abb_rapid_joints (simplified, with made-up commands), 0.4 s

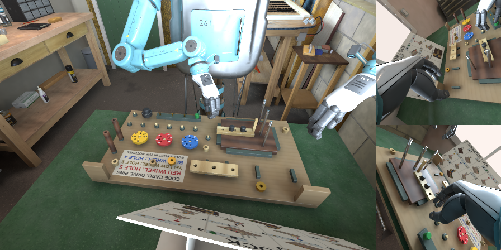R joints 43 23 -72 122 12 -84 54, 382 -3 888, 4 2 -100, 89 44 5, 25, tips 15 27 125, 24 67 125, 6 67 125. L joints 101 56 -110 85 118 -44 -40, 546 278 987, 0 0 -100, -57 82 0, 42, tips 15 -18 125, 24 -75 126, 6 -75 125. Torso joints 342. Base. Camera 925 5 1306, -74 -12 -66, -14 99 -3
T_ROB_R: MoveAbsJ [42.8,23.5,-72.0,122.0,12.1,-83.6,53.9], v10, fine, tool0;
T_ROB_R: g_MoveTo 25.3;
T_ROB_R: Set_thumb [15.0,26.8,124.5];
T_ROB_R: Set_index [24.0,67.1,125.2];
T_ROB_R: Set_middle [6.3,67.0,125.3];
T_ROB_L: MoveAbsJ [101.3,55.6,-109.8,84.9,118.2,-43.9,-39.9], v10, fine, tool0;
T_ROB_L: g_MoveTo 41.6;
T_ROB_L: Set_thumb [15.0,-18.4,124.5];
T_ROB_L: Set_index [24.0,-75.0,125.5];
T_ROB_L: Set_middle [6.2,-75.0,125.3];
Set_torso [342.2];
Set_base [0.0,0.0,0.0];

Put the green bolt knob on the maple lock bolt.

T_ROB_R: MoveAbsJ [36.9,32.6,-72.8,129.9,6.9,-81.6,56.3], v150, fine, tool0;
T_ROB_R: g_MoveTo 25.7;
T_ROB_R: Set_thumb [15.0,26.5,124.7];
T_ROB_R: Set_index [24.0,67.1,125.3];
T_ROB_R: Set_middle [6.3,67.2,125.5];
T_ROB_L: g_MoveTo 42.0;
T_ROB_L: Set_thumb [15.1,-18.0,124.7];
T_ROB_L: Set_index [24.2,-74.8,125.7];
T_ROB_L: Set_middle [6.2,-75.5,125.7];
Set_base [-0.1,-0.2,0.0];
